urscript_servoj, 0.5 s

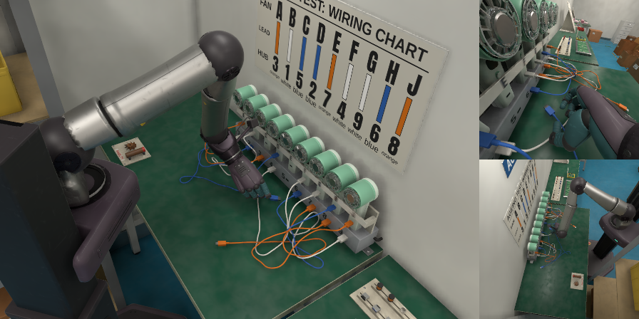R joints 51 69 28 101 79 -67 20, 397 -348 32, 29 -37 -88, -79 -61 0, 16, tips 17 26 106, 17 69 108, 6 44 74, -10 40 66, -21 39 59. Torso joints 779. Base. Camera -459 -472 901, 73 17 -66, 24 -97 1
servoj([0.8968, 1.2122, 0.4842, 1.7630, 1.3790, -1.1709, 0.3444])
rq_move(214)
set_thumb([0.017, 0.026, 0.106])
set_index([0.017, 0.069, 0.108])
set_middle([0.006, 0.044, 0.074])
set_ring([-0.010, 0.040, 0.066])
set_little([-0.021, 0.039, 0.059])
set_torso([0.779])
set_base([0.000, 0.000, 0.0000])

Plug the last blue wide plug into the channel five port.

servoj([0.9094, 1.2403, 0.4655, 1.7159, 1.3659, -1.1461, 0.3102])
rq_move(210)
set_thumb([0.016, 0.025, 0.106])
set_index([0.017, 0.070, 0.108])
set_middle([0.006, 0.044, 0.075])
set_ring([-0.010, 0.040, 0.065])
